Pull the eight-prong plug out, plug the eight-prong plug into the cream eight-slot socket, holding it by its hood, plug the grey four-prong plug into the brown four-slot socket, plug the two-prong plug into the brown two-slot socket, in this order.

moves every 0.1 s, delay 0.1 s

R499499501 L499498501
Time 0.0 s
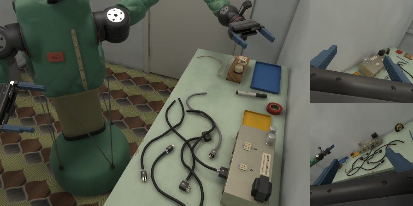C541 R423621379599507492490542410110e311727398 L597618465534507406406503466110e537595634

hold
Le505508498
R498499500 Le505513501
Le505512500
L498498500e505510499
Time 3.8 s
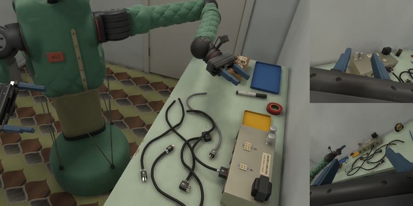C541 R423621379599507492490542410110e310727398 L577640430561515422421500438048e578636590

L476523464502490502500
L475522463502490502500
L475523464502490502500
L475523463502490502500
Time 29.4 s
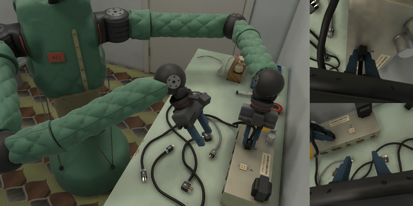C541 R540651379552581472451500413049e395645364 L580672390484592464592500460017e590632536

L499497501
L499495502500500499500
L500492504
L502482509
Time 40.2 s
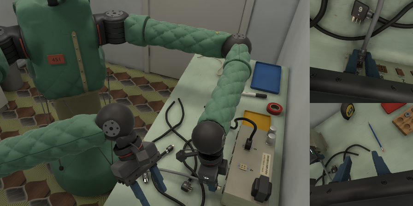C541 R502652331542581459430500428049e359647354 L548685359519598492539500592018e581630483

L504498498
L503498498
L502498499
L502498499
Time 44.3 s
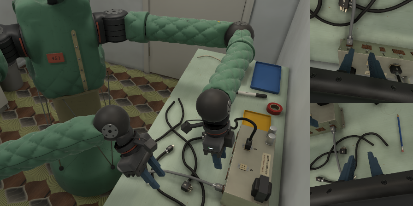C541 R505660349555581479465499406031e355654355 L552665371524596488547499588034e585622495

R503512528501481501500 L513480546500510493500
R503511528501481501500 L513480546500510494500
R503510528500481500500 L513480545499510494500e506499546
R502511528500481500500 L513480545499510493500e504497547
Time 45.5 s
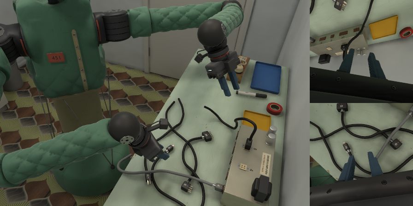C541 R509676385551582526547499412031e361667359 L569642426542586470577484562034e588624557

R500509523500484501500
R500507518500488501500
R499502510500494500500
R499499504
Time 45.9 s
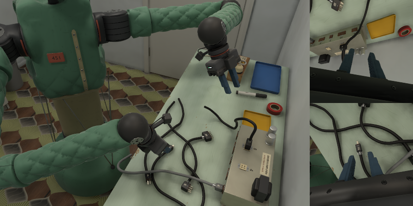C541 R510680395543583537566500425031e366669360 L569642427542586470577483561034e588624558

hold
L499498501
hold
hold
R501502502
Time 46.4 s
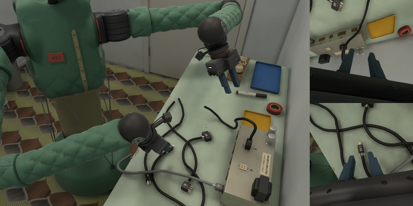C541 R510681396542583538567500426031e366670360 L569642427542586470577483561034e588624558

R503507505
R505513508
R507516508
R507515508
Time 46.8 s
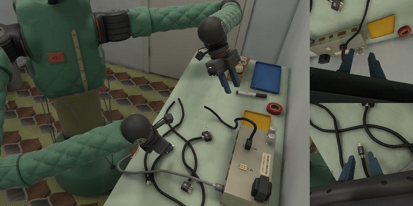C541 R512685398542583538567500426031e369673362 L569642427542586470577483561034e588624558

R505511507
R502505504500500500500
R500501502
hold
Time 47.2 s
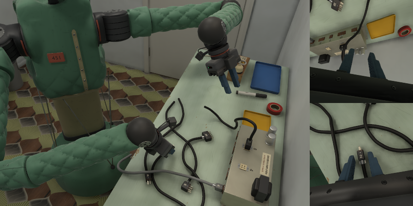C541 R514690400542583538567500426031e370674362 L569642427542586470577483561034e588624558

R499499501500500500469
hold
hold
hold
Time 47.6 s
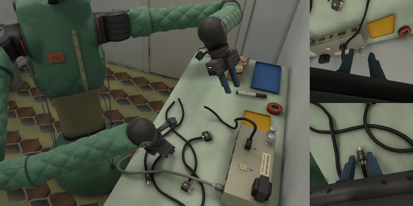C541 R514690400542583538567500426015e370674362 L569642427542586470577483561034e588624558

hold
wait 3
R499491501502501501500
R499482501504502501500
R499468501506504502500
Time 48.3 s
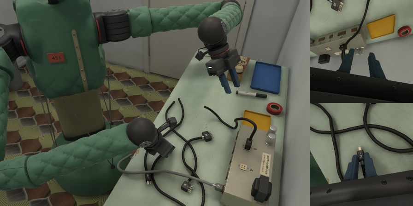C541 R514688400541582539566502425015e371673362 L569642427542586470577483561034e588624558

R499460502510507504500
R501463502512508505500
R503473500513509505500
R505483499515510506500
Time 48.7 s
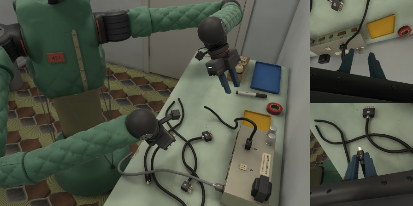C541 R515675401541579546559515421015e373669361 L569642427542586470577483561034e588624558

R506489499516510506500
R507493500515510506500 L497499499500502498500
R507493500515511506500 L496499498499505496500
R507493499515511506500 L494500495499509494500
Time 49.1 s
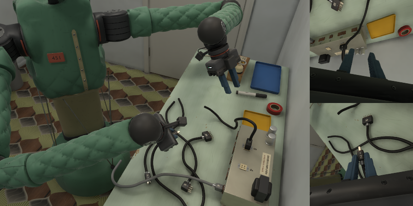C541 R518669400542570557542541419015e376672363 L569642426543585469578482559034e588624558

R506494499515510506500 L492501493499512492500
R507494499515510506500 L490502492498514490500
R507493499515510505500 L489502491498515489500
R507492499515511505500 L489502491498516489500
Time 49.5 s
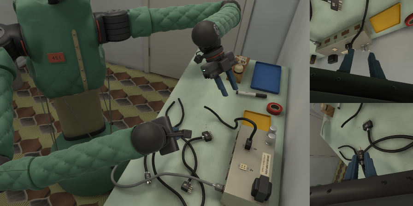C541 R522667399546560566526562426015e377676365 L566643423547578459585472545034e588625559

R507493499515511506500 L489501491498516489500
R507493499515510506500 L489501491498516489500
R507493498515510506500 L489502491498516489500
R508493497515511506500 L489502491498516490500
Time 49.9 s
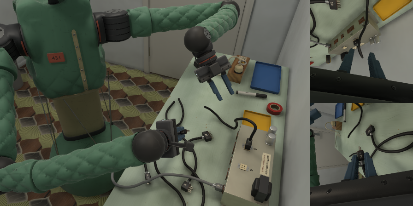C541 R525665398551549570508579439015e378680366 L562645419548569446588459524034e587627562

R507493498515510505500 L488502492499516490500
R507493498515510505500 L488502492498516489500
R507493498515511506500 L488502491498516489500
R508493498515511506500 L488502491498516489500
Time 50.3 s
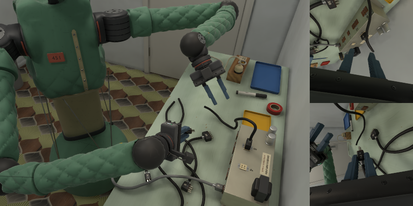C541 R529663397559538572493591458015e378683368 L557647415544561433584445505034e587628564

R508493497516511506500 L487502491498516489500
R507493497515510506500 L488502492498516489500
R507493497515510506500e504510506 L488501492498516490500
R508493497515511506500 L487502492498516490500
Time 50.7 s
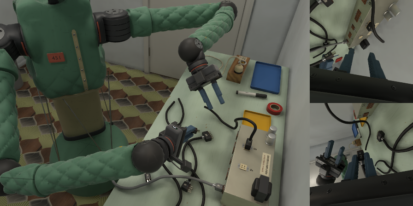C541 R533660396566528569479596482015e378687369 L553648411535552422572432487034e586629567

R508493497515510505500 L486502492498515489500
R507493496515510505500 L487502492498515489500
R507494496515511506500 L487503492498516490500
R507494497515511506500 L487503493498516490500
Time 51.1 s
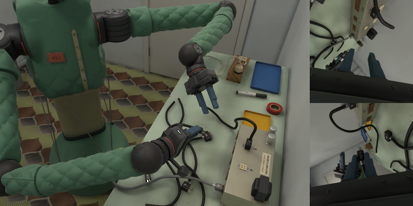C541 R537658394574519565471595505015e377688370 L548650407526546415558422476034e586630568

R507493497514510505500 L487502493498515490500
R506494497512508505500 L489501494499513491500
R504496497510507504500 L491501495499510493500
R501497499506504502500 L494500498499506496500
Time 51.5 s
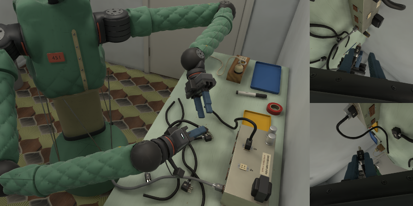C541 R540656392581513557465589529015e375688369 L543651404513541410540415466034e585631569

hold
hold
R499498501
hold
hold
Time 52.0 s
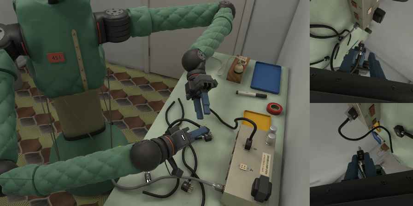C541 R541656392583512554465587535015e375687369 L542652403509540409535413465034e585631570

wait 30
L499500496
L500502491
L500506485
Re504502502 L500507481e506497476
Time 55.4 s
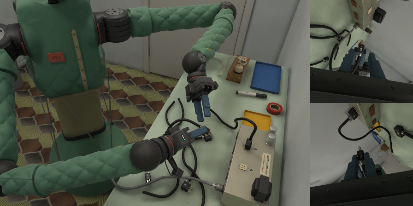C541 R541656392583512554465587535015e375687369 L542654400509540409535413465034e586631565

L500506482
L500503487500499500500
L500503494
L500500498
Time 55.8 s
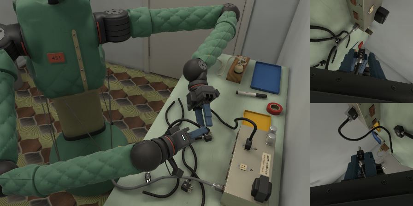C541 R541656392583512555465587535015e375687369 L543657394510541409536413465034e588630559

hold
hold
L498498500500500500466
hold
hold
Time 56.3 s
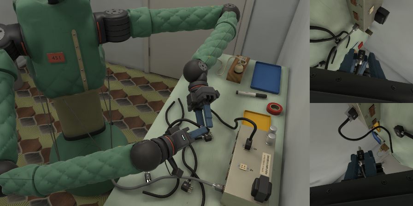C541 R541656392583512554465587535015e375687369 L543657393510541409536413465028e588630558

hold
hold
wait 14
R499498501500500500517
hold
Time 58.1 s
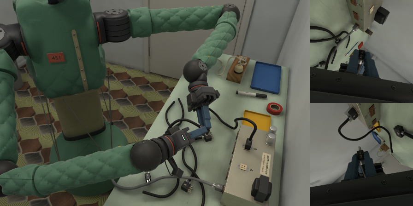C541 R541656392583512554465587535015e375687369 L543657393510541409536413465015e588630558

hold
hold
R497498499
R494498497
R487497493
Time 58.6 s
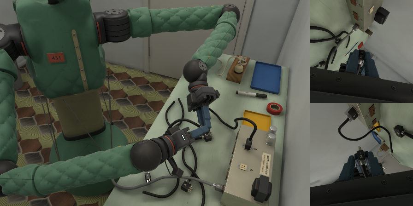C541 R541656392583512555464587535032e375687369 L543657393510540409536413465015e588630558

R477495486499500500500
R471494482497500501500 L499499500502501498500
R473495483493499502500 L500502499505502496500
R480496486489498503500 L501505498509503493500
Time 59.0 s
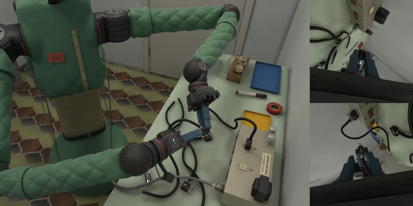C541 R532655386583514554464587533032e367686367 L543657393510541409534413464015e588630558

R488498489486498504500 L503508498512504490500
R493499492483498505500 L504509498514505489500
R494498492482498506500e503470490 L505509498515505489500
R493498492482498506500e504470491 L503509498515505488500
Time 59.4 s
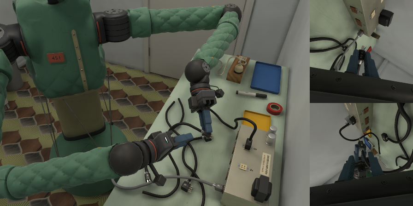C541 R526655381580532551457590511032e362673360 L545661392511556418518418446015e589628551

R493498491482498506500e504471492 L504509498514504488500
R493498491482498506500e504471493 L504509498514504488500
R494498492482497506500e505470494 L505509498515505488500
R494498492482497506500 L504508498515505488500
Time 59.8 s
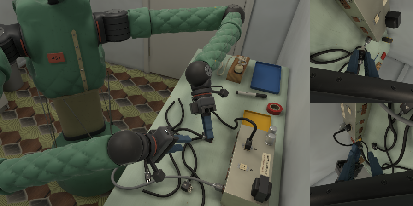C541 R524655377575549544451586489032e362663358 L547665391517568429502428431015e590626545

R493498491482498506500 L504508498515504488500
R493497491482498505500 L505508498515504488500
R493497490482498505500 L504507498514505488500
R493497490482498506500 L505507498514505488500
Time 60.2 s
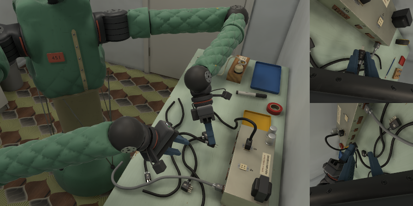C541 R522654372568567529444574462032e361646355 L550670389526580446484449416015e590622532

R493497491482498506500 L505507498515504488500e498489468
R493497491482498506500 L505507499515504488500
R493496490482498506500 L505507499515505488500
R494496490482498505500 L505507498514505488500
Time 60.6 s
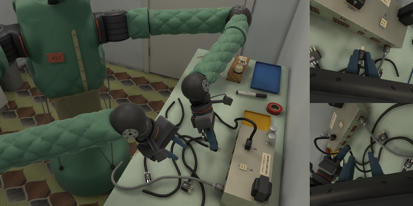C541 R519654368561578511440556443032e362634354 L552674389537585462470472409015e589618520

R494496490482498505500 L506507498514504488500
R493496490483498506500 L506507498512504489500
R493495491482498506500 L507510497509503492500
R494495492483498505500 L507511497506502495500
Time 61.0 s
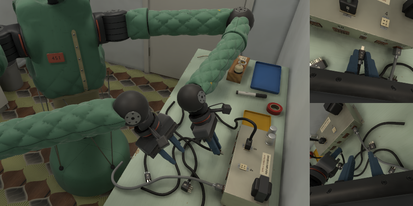C541 R517653363555583492438534429032e363623354 L556678387549584475461495408015e588616511

R495495493486498504500 L507511498
R496497495491499503500 L505508498
R497497498 L501503499500500499500
R498498500499500500500
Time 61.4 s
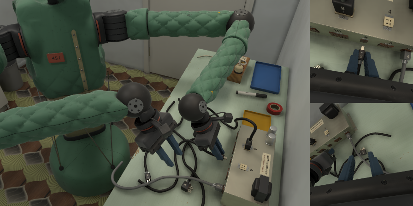C541 R516652360550584478439517423032e363618355 L559683386551583478460500408015e588617509

hold
hold
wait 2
R499499501
L500498501
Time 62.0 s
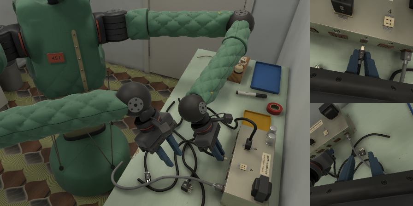C541 R516652360550584478439517423032e363618355 L559683386551583478460500408015e588617509

hold
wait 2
L499498500
L501498499
L503498499
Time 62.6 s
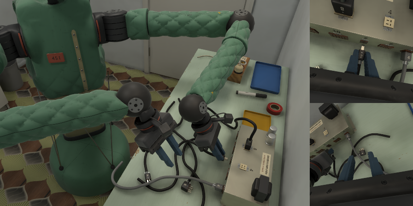C541 R516652360550584478439517423032e363618355 L559683386551583478460500408015e588617509

L504498499
L504498498
L504498498
L503498499
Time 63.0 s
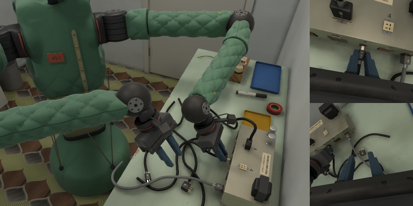C541 R516652360550584478439517423032e363618355 L561683385551583478460500408015e588617509

L502498499
hold
L501498500
hold
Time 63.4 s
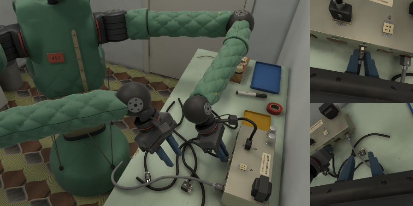C541 R516652360550583478439517423032e363618355 L562683385551583478460500408015e588617509

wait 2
L500498500
L501499499e499499494
L503500499e499500494
L504501498e499501494
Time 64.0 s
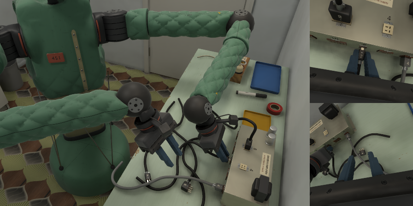C541 R516652360550584478439517423032e363618355 L562683385551583478460500408015e588617509

L505502498
L506502498
R500499500 L506502498
hold
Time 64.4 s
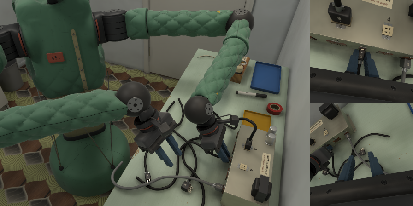C541 R515652360550583478439517423032e363618355 L563683384551583478460500408015e588617509

L501500500
L500499500
L499498501
L497497501
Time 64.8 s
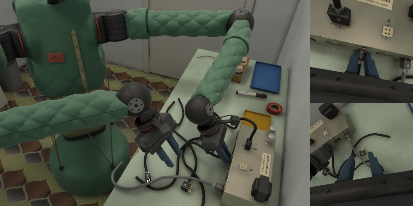C541 R516652360550584478439517423032e364618355 L563683384551583478460500408015e588617509

hold
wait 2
L498497501
hold
L498497501500500500516
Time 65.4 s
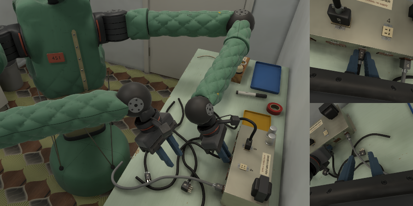C541 R516652360550584478439517423032e363618355 L563683384551583478460500408015e588617509

L498495501
L496493502
L491486504
L487479506
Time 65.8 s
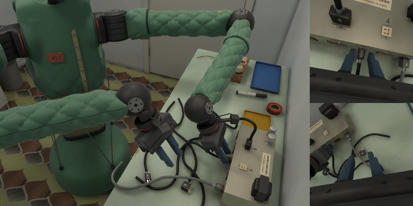C541 R516652360550583478439517423032e363618355 L562681385551583478460500408031e588616510

L482470508
L480463509
L481458508e497485496
L482455508e496482495
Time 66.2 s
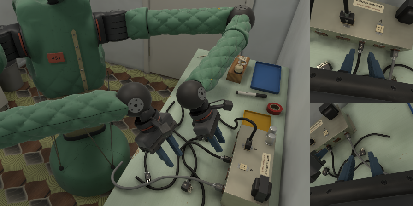C541 R516652360550584478439517423032e363618355 L555666388551583478460500408031e587611511

L482453507e496482495
L483455507
L486460506
L490470505
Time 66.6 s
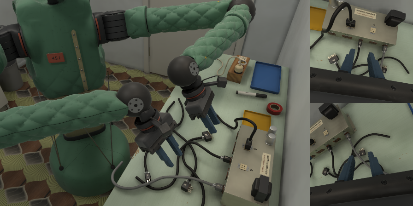C541 R516652360550583478439517423032e363618355 L548649391551583478460500408031e586605510

L494481503
hold
hold
hold
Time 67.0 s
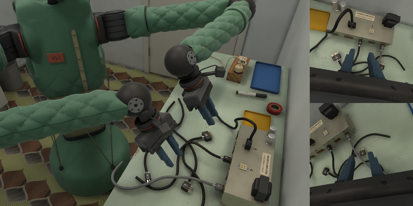C541 R516652360550584478439517423032e363618355 L547644391551583478460500408031e585602510

hold
hold
L498498500
L497498500
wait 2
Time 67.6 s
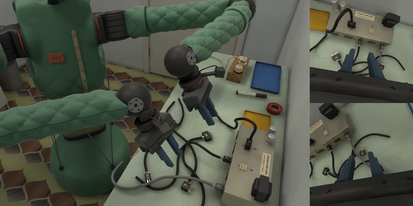C541 R516652360550584478439517423032e363618355 L546644391551583478460500408031e585602510

hold
hold
hold
hold
